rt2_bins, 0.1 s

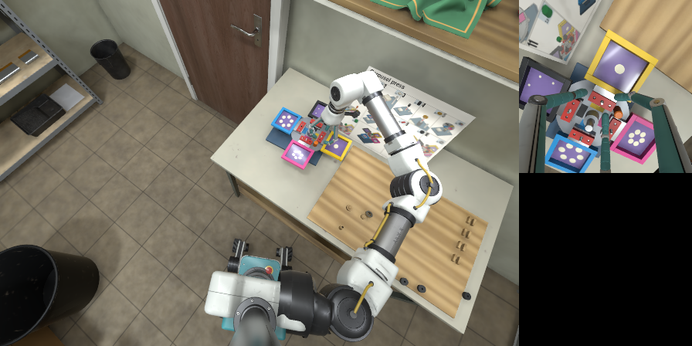R 671 -183 98, 1 0 -100, -92 40 0, 53, tips 0 -47 199, 23 13 199, -23 13 199. Base. Camera 137 2 958, 35 6 -93, 16 -99 0

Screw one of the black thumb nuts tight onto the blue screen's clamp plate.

0 120 123 140 128 128 128 190 128 131 128 128 128 128 128 128 128 128 128 128
